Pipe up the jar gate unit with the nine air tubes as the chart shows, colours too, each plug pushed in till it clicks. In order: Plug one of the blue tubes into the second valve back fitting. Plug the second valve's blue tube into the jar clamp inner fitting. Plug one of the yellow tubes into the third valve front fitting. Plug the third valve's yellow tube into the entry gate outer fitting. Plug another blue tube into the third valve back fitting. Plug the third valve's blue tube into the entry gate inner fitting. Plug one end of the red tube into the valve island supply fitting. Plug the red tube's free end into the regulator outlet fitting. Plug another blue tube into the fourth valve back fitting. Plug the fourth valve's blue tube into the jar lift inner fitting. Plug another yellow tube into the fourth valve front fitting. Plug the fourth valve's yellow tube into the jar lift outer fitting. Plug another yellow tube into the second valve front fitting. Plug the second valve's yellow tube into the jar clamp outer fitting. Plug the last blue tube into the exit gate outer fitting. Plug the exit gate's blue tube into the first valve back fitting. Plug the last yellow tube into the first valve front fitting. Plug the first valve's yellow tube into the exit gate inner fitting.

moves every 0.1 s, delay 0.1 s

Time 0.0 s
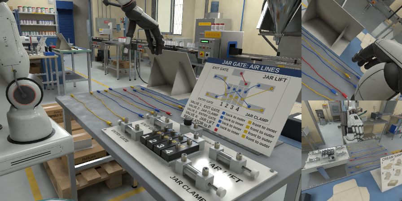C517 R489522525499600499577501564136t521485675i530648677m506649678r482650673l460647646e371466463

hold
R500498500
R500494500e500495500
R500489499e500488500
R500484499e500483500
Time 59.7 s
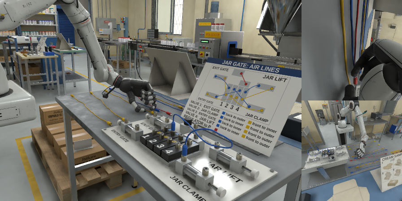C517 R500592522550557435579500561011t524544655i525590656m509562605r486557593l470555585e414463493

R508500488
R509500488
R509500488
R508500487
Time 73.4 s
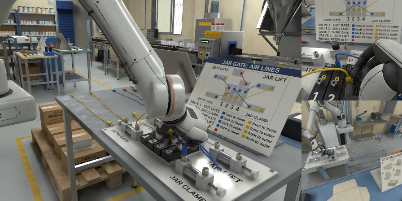C517 R515578421472580553589501545009t524545654i525588656m509562599r486558588l469556580e441453396

R499468498498500501500i500499500m500500503r500500503
R500456499493500503500i500499500m500500503r500500503l501500502
R499449503488499505500m500500503r500499502
R496449510484499506500t500501500m500500503
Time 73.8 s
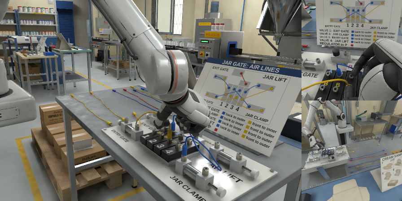C517 R515565420471582550590505544012t524543654i525590657m509562602r486558592l469556583e435444399

R494455517482500507500m500500503r500499501
R490467527482499508500
R487480534483499508500
R486490539482499507500
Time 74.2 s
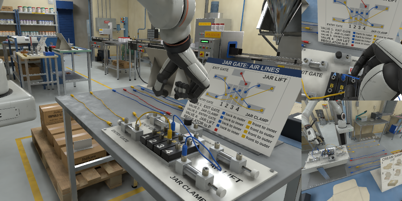C517 R513546426462588529588524540011t524544654i525590657m509561605r486557594l470556584e423430411

R485495540481500505500
R485499539482500503500
R485500539482500501500
R485501538483501498500
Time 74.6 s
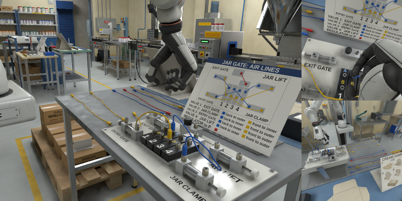C517 R507544441455589505586542531011t524544654i525590657m509562605r486557594l470556584e417425424

R485501537485501495500
R485501536486500492500
R485501535487500490500
R485502535490499489500
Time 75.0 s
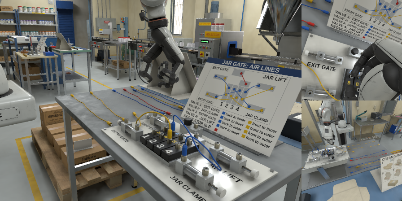C517 R501545456460590484589542519011t524544654i525590657m509562605r486557594l470556584e411422434

R485502535492498489500
R484502534495498488500
R484501533497498487500
R484502534499497487500
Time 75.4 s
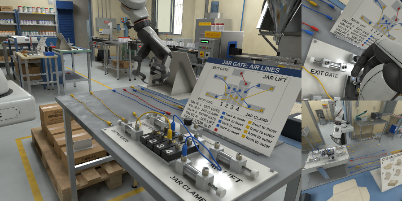C517 R496546471476593472595529516011t524544654i525590657m509562605r486557594l470556584e403419440

R485503533501497488500
R485505532503496489500
R486507533505496490500
R486512533507496491500
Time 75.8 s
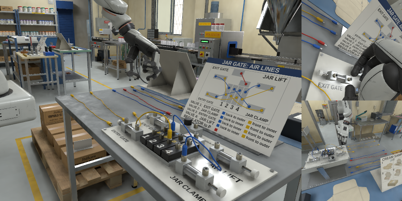C517 R491547486496596471597510521011t524544654i525590657m509562605r486557594l470556584e397418443

R486517532507495493500
R487522531508496496500
R488527529508496498500
R489535527508497501500
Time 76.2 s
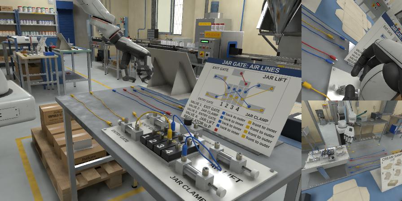C517 R487554501508598480596497527011t524544654i525590657m509562605r486557594l470556584e397420449

R490540524508498503500
R492544522508498504500
R492546520507499505500
R494538516505500504500
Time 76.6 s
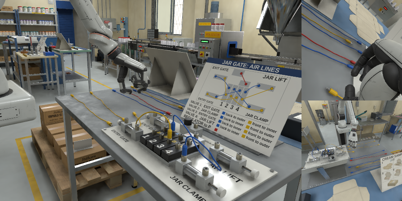C517 R482572514506599490595497531011t524544654i525590657m509562605r486557594l470556584e405426459

R496528511503500502500
R498514505
R500503501501500500500
hold
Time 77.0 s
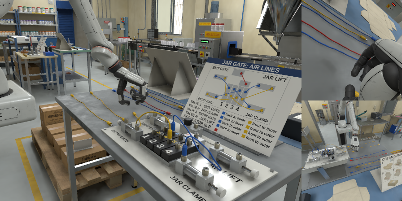C517 R480585519502600494595500532011t524544654i525590657m509562605r486557594l470556584e411433467

hold
hold
hold
R500500498
R501500497
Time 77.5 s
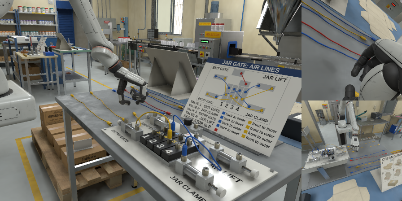C517 R480585519502600495595500532011t524544654i525590657m509562605r486557594l470556584e411433466

hold
hold
hold
R503507483
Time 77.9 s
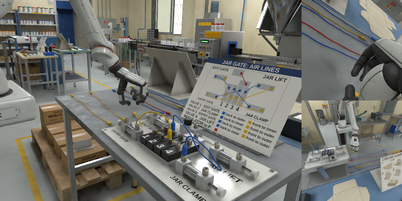C517 R480585519502600495595500532011t524544654i525590657m509562605r486557594l470556584e411433466

R507516469
R506518473500500501500
R503514486
R501510495
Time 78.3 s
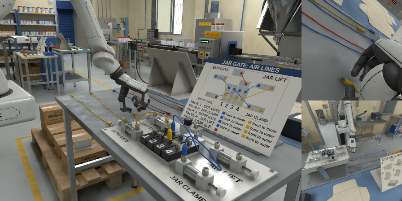C517 R482591510501600495595501532011t524544654i525590657m509562605r486557594l470556584e416435465

R500507498
hold
hold
hold
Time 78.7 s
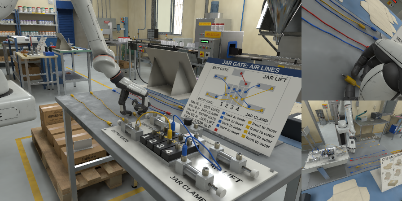C517 R482594509501600494595501532011t524544654i525590657m509562605r486557594l470556584e418437466

Rt500504501i500495500
hold
Rt500504500i501494500
Rt500503500i501494500
Ri501494500
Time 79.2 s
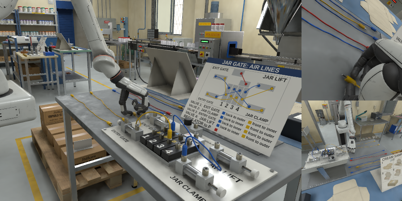C517 R482594509501600494595501532005t524548655i525586657m509562605r486557594l470556584e418437466

Rt500503500i500494500
Rt500503500i500494500
Rt500499499i500499499
Rt501503498i501496497m500500499r500500499l500500499
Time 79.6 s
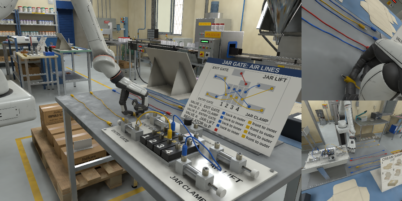C517 R482594509501600494595501532000t524550655i526580658m509561605r486557594l470556584e418437466

Rt501507496i502493495m500500495r500500496l500500496
Rt501510496i502491495l501500496
Rm500500495r500500496l501501496
Ri501491496m500500495r500500496l501501496
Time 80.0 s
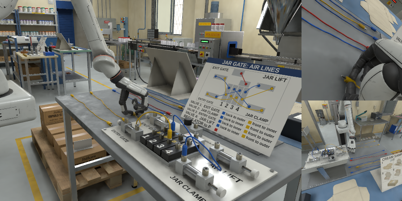C517 R482594509501600494595501532000t525551654i527579656m509562601r486557590l470556581e418437466

Rr500501496
Rt501509496m500500496r500501496l500501497
Rm500500496r500501496l500501497
hold
